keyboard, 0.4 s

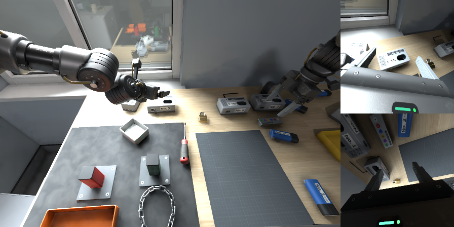R 410 382 387, -23 97 2, -2 2 -100, 80. L -66 374 477, 35 57 75, 91 1 -43, 110. Base. Head -2 48. Camera 535, 0 74 67, 100 0 0

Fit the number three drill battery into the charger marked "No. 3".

B -31 3 -11.0
